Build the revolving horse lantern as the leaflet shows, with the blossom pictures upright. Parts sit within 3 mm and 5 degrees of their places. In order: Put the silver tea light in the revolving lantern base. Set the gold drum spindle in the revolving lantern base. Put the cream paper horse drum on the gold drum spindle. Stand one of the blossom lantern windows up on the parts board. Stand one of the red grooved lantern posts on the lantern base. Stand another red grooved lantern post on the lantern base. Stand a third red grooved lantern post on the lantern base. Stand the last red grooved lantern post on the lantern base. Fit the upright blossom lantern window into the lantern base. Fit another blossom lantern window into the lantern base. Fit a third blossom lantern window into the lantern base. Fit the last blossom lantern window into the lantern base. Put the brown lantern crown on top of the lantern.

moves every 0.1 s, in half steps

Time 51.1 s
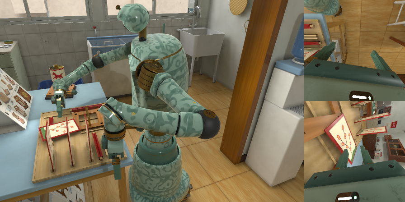C529 R374655492523537410517408466038e412610588 L472639384500600500515500401110e543594386

R500498500
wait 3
R500500494501500497540
R498502486501500496540
R500506481501500497540
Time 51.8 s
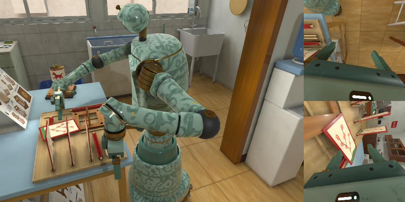C529 R374656490524537410516407466079e411610586 L472639384500600500515500401110e543594386

R505510475500500500533
R507512470500500500500
R508514466
R509512470
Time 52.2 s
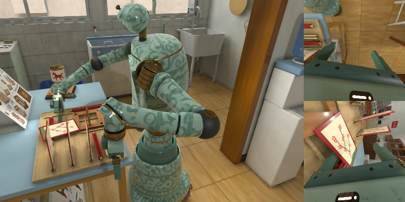C529 R375659484525537411515407466110e411612581 L472639384500600500515500401110e543594386

R509510476
R503504489
hold
R500498500
hold
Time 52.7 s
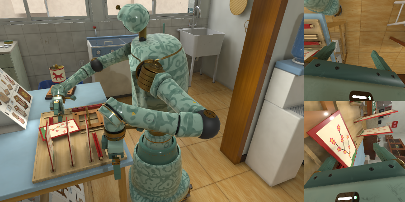C529 R376660481524537410515407466110e411613579 L472639384500600500515500401110e543594386

R503500501500500500460
R500500500500500500460
R500498500500500500460
R500498500500500500460
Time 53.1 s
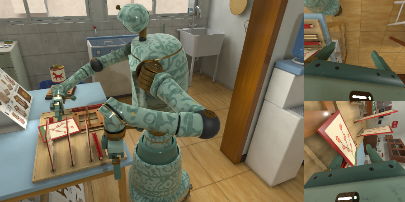C529 R376660481524537410515407466070e411613579 L472639384500600500515500401110e543594386

R501498502500500500460
R503500501500500500460
hold
R500500500500500500460
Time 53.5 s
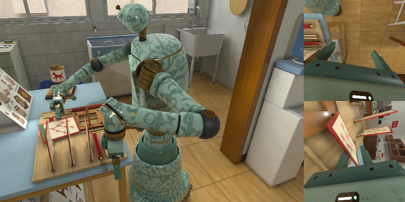C529 R376660481524537411515407465030e411613579 L472639384500600500515500401110e543594386

R500498500500500500470
hold
hold
hold
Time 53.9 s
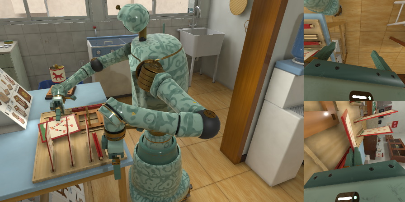C529 R376659481524537411515407465003e411613579 L472639384500600500515500401110e543594386

R500488500
R500478500
R500472500
R503470501
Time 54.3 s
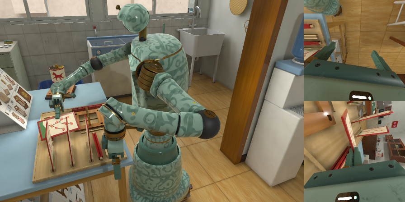C529 R376655481524538411515407465003e410611580 L472639384500600500515500401110e543594386

R501466502
R500458500
R502444499
R502436499
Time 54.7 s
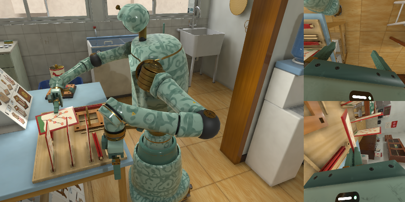C529 R376645481524538411515408465003e409606583 L472639384500600500515500401110e543594386

R500454500
hold
hold
hold
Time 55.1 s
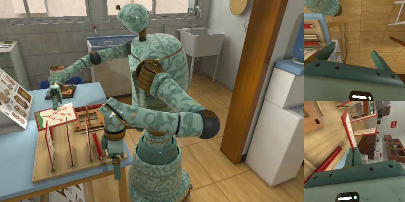C529 R376642481524538411515407465003e408603585 L472639384500600500515500401110e543594386

hold
B497495503
B492487509
B486479516
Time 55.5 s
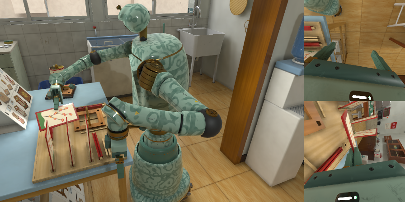C529 R378642482526538411516408465003e408603586 L475639387500600500517500401110e545594389

R504496505 B481471522
B476464527
B473458531
B472455533
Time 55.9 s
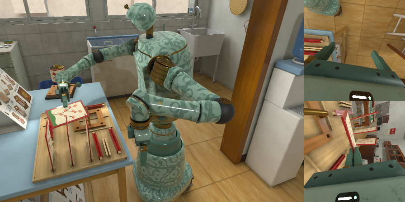C529 R389641489533538413519408467003e410603594 L494639402500600500525500403110e562594408

B471454534
B471455533
B473458531
B476463527
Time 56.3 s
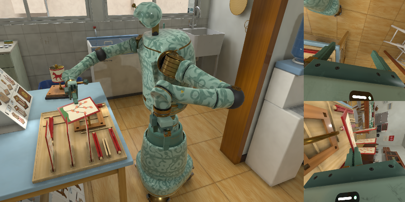C529 R400641498541538417522407469003e412603604 L513638421500600500534500406110e580594433

B480469522
B486477517
B492487510
hold
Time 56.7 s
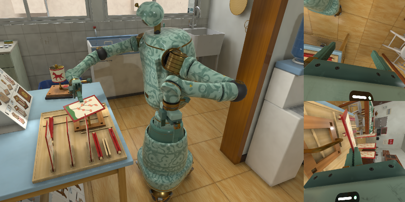C529 R405641502544537419523407470003e412603610 L520638430500600500538500407110e589595448

hold
hold
hold
R506482494489492518500
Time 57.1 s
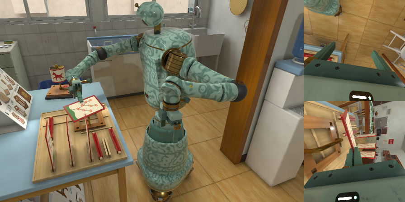C529 R405641502544538419524408471003e412603610 L520638429500600500538500407110e589594448

R514466483480484536500
R517458480477480545500
R517458480475480546500
R517458480475480546500
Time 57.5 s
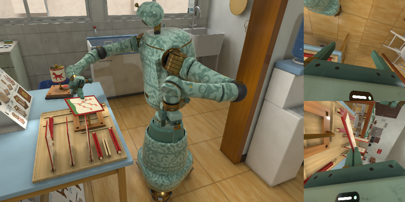C529 R408633497544537418556417492003e412601609 L520639429500600500538500407110e589594448

R517458480475482546500
R517460480477482545500
R517462482476480543500
R517466482476480543500
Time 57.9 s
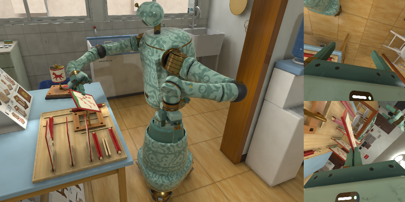C529 R411625493543537417579440515003e411599608 L520639429500600500538500407110e589594448

R517470480477482545500
R515472481477482545500
R515476481477482545500
R517476480477482545500
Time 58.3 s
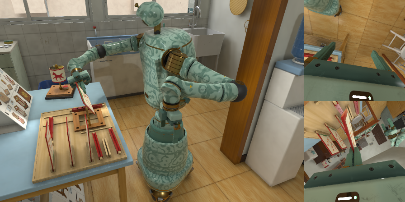C529 R414620489542536417590473534003e411598606 L520639429500600500538500407110e589594448

R517474480475480546500
R515474483477480547500
R515476483477482547500
R517476480477482545500
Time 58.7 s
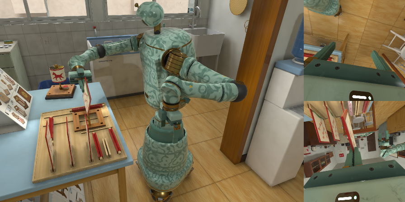C529 R418615485541536416587511548003e411597603 L520639429500600500538500407110e589594448

R517476480477482545500
R515476481477482545500
R517476482477482547500
R517478482477482547500
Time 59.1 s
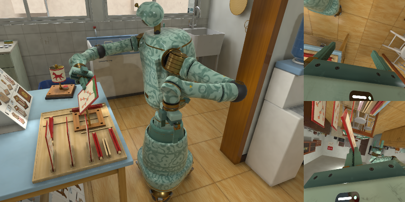C529 R421610481540535415570547553003e412596600 L520639429500600500538500407110e589594448

R517480480477484547500
R515484481479484545500
R515488481479482547500
R515492483477482547500
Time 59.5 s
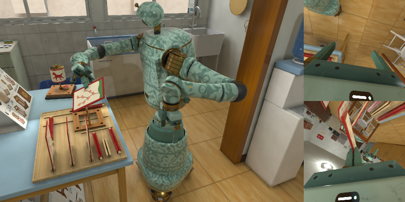C529 R424607477539535415542575550003e412596596 L520639429500600500538500407110e589594448

R517498482477482547500
R517506482479482547500
R515512481479484547500
R517516480477484547500
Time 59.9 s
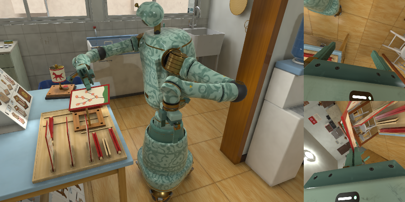C529 R428609473538534414508592540003e413598593 L520639429500600500538500407110e589594448

R517520480477482547500
R515522481479482547500
R515522483479484547500
R515522483480484548500
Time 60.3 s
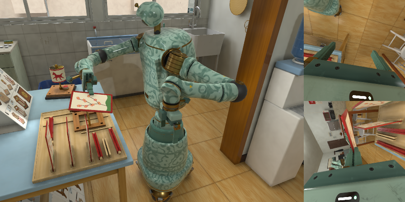C529 R431613468537533413471593523003e415602589 L520639429500600500538500407110e589594448

R517524482480482548500
R517526480480482548500
R517528480479484547500
R515530483479484547500
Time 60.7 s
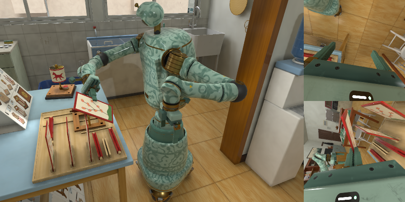C529 R434619464537533413439579504003e418606585 L520639429500600500538500407110e589594448

R515532483480484548500
R517534482480484548500
R517534480480484548500
R515536481480482548500
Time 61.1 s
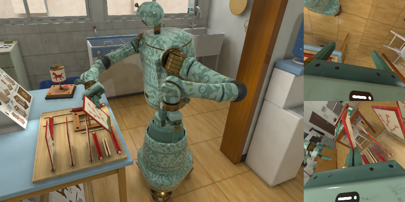C529 R438626460536532412416552485003e421611582 L520639429500600500538500407110e589594448

R515536483480482548500
R517536482480484548500
R517536482480484548500
R515534483481484546500
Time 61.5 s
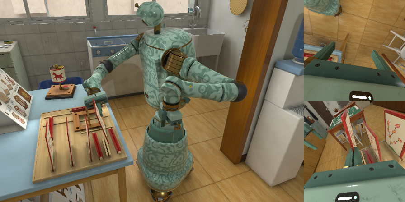C529 R441634456535531412407517469003e426616578 L520639429500600500538500407110e589594448

R512534484482486541500
R508528491490492526500
R503522497
R500514500
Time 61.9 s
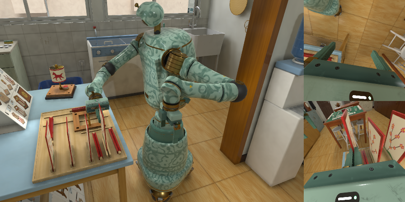C529 R443640454535531412407501463003e430619576 L520639429500600500538500407110e589594448

R501508502500500500500
R501502502
hold
hold
R501500502498500501500
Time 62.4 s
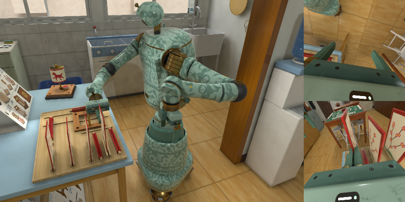C529 R443641454535531412407500463003e430620576 L520639429500600500538500407110e589594448

R501502504494500500500
R502504508491500499500
R502506508491500497500
R502506506493500498500
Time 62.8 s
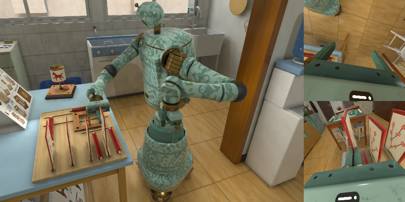C529 R443642456535526410407499464003e431624577 L520639429500600500538500407110e589594448

R503508503
R503510501
R503512501
R500510500
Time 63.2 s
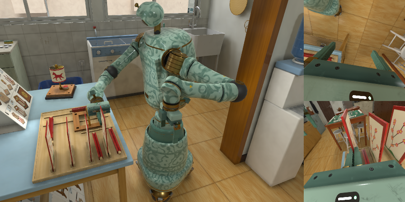C529 R443644456535525410407499464003e433626578 L520639429500600500538500407110e589594448

R500510500
R500510500
R501510502
R501512502
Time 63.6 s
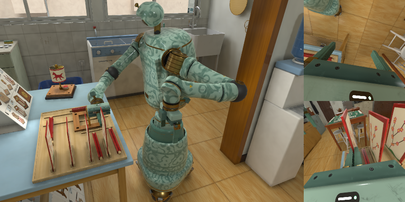C529 R443646456535524409407499464003e434627578 L520639429500600500538500407110e589594448

R500498500
hold
hold
hold
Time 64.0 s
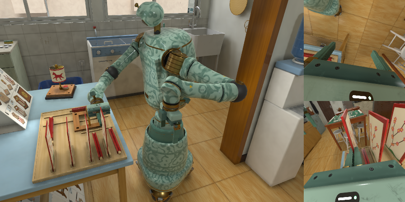C529 R443645456535524410407499464003e434627578 L520639429500600500538500407110e589594448

R501500502500500500500
hold
R501498502
R502496499
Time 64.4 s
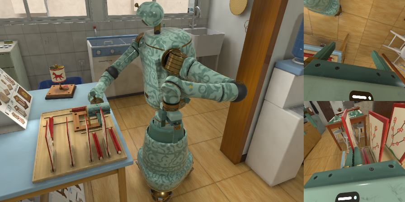C529 R443645456535525410407499464003e434627578 L520639429500600500538500407110e589594448

R502494499
R504496501
hold
R503500501
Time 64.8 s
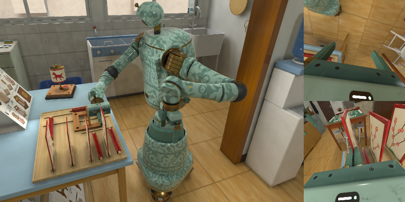C529 R444645456535525410407499464003e433627578 L520639429500600500538500407110e589594448

R502504499
R502508499
R500510500
R501510502
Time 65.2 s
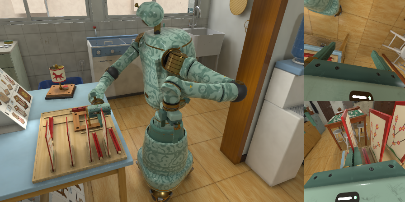C529 R444647456535525410407499464003e434627578 L520639429500600500538500407110e589594448

R501508502
R501510502
R500510500
R500510500
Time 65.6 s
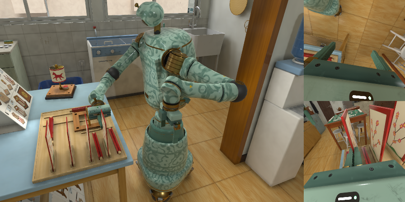C529 R443649456535524410407499464003e435629577 L520639429500600500538500407110e589594448

R503510501
R503510501
R501508502
hold
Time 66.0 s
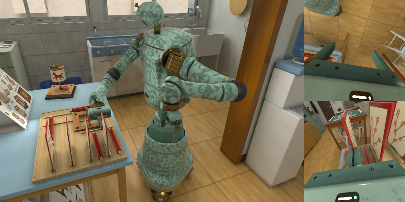C529 R444650456535524409407499464003e437630577 L520639429500600500538500407110e589594448

hold
R500500500
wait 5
R502500499502500499523
hold
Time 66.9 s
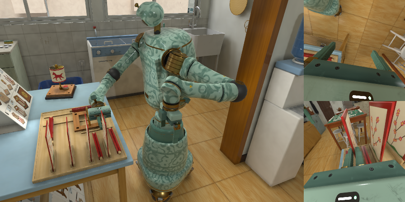C529 R444651456535524410407500464023e437630577 L520639429500600500538500407110e589594448

hold
hold
hold
hold
R501466502
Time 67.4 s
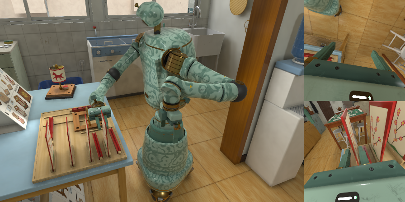C529 R444650456535525410407500464026e436629577 L520639429500600500538500407110e589594448

R501430502
R500400500
R500388500
R499388503504502492500
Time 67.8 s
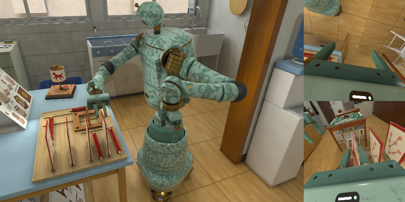C529 R444629456535525410407500464026e428619578 L520639429500600500538500407110e589594448

R497406505510506480500
R494440506519510467500
R492474507523514459500
R490490509526518456500
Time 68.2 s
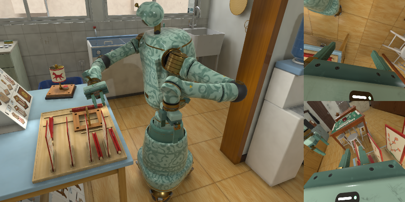C529 R442619457534529411408527474026e422608579 L520639429500600500538500407110e589594448

R490492509526518456500
R490492509526518456500
R490494509526520456500
R490494509526522456500
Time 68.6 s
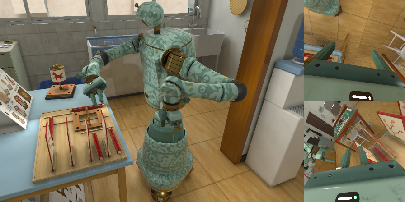C529 R440618459532536412419559494026e419603580 L520639429500600500538500407110e589594448

R490494509526522456500
R490500509526522456500
R490504509524524457500
R490512509524524457500
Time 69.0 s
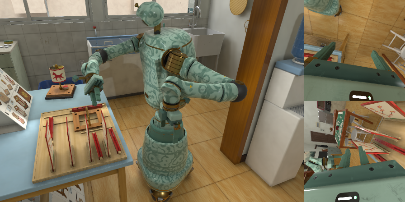C529 R438618461530542415443580519026e418599581 L520639429500600500538500407110e589594448

R490518509525524459500
R490520509525526459500
R490520509525528459500
R488522510523528459500
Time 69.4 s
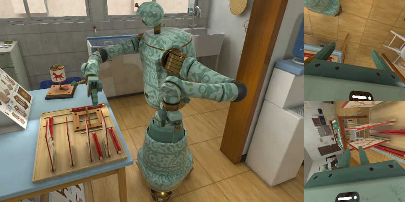C529 R436623462528548417475587542026e418598581 L520639429500600500538500407110e589594448

R488524510523528459500
R490528509523528459500
R490532509523530461500
R490540509523532461500
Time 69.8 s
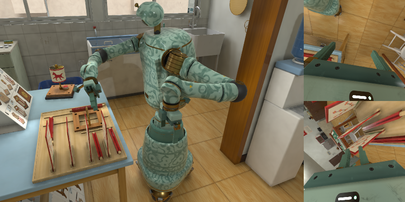C529 R433629464526554420510581558026e418599581 L520639429500600500538500407110e589594448

R490544509521532462500
R490544509521532462500
R490546509521532462500
R490546509522534464500
